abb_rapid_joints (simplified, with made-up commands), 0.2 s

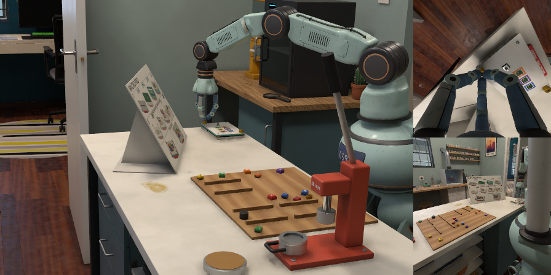R joints 57 65 48 7 63 -168, 351 -575 52, -1 0 -100, -32 95 0, 5, tips 0 -10 147, 9 5 146, -9 5 147. Torso joints 285. Base. Camera 1094 1587 590, -32 -91 -26, -95 32 2
MoveAbsJ [56.8,65.2,48.3,6.6,63.0,-168.1], v10, fine, tool0;
g_MoveTo 4.6;
Set_thumb [0.0,-10.4,146.7];
Set_index [8.7,5.3,146.4];
Set_middle [-9.0,5.0,146.6];
Set_torso [285.3];
Set_base [0.0,0.0,0.0];

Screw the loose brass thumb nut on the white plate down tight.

MoveAbsJ [56.8,65.8,48.1,6.6,62.6,-167.9], v30, fine, tool0;
g_MoveTo 4.4;
Set_thumb [0.0,-10.5,146.7];
Set_index [9.0,5.3,146.4];
Set_middle [-8.6,4.9,146.5];
